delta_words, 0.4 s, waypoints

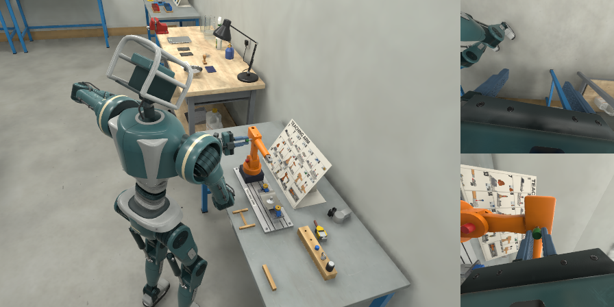R 123 922 1275, 95 0 32, -9 -96 25, 18. L -379 1026 1370, 1 100 0, -16 0 99, 110. Base. Camera 1956, 3 62 78, 100 -5 0

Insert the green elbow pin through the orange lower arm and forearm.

R right 10 away 3 close 17 L right 0 B500500500
